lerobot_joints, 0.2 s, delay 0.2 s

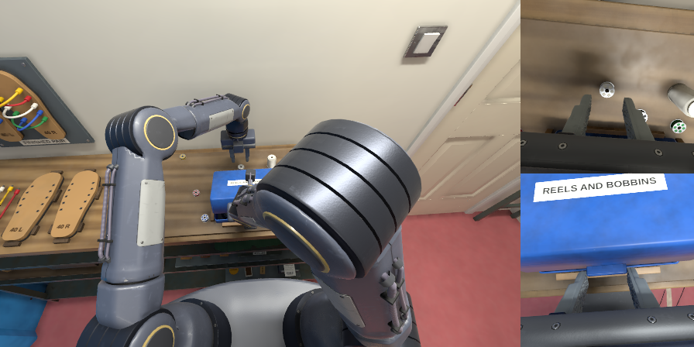R joints -73 45 -35 126 -21 14 63, 360 3 88, 37 1 -93, 1 -100 0, 49. L joints -14 64 8 60 -29 65 33, 596 29 73, 0 0 -100, 0 -100 0, 40. Torso joints 552. Base. Head -4 53. Camera 46 -5 717, 59 -4 -80, -7 -100 0
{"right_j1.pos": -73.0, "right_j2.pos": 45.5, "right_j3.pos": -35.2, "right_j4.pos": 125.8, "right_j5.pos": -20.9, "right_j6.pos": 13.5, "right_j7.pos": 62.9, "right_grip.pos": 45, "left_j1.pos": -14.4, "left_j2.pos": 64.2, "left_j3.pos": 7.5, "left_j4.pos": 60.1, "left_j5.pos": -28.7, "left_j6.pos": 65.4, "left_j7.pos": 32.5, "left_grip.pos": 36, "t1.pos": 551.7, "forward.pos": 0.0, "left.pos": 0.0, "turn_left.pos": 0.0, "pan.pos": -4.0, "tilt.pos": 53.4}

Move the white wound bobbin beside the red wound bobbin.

{"right_j1.pos": -73.3, "right_j2.pos": 45.8, "right_j3.pos": -35.4, "right_j4.pos": 125.5, "right_j5.pos": -20.8, "right_j6.pos": 13.9, "right_j7.pos": 63.2, "right_grip.pos": 36, "left_j1.pos": -13.4, "left_j2.pos": 67.9, "left_j3.pos": 6.6, "left_j4.pos": 60.5, "left_j5.pos": -29.2, "left_j6.pos": 61.0, "left_j7.pos": 32.8, "left_grip.pos": 36, "t1.pos": 551.7, "forward.pos": -0.1, "left.pos": -0.2, "turn_left.pos": 0.0, "pan.pos": -3.9, "tilt.pos": 53.3}
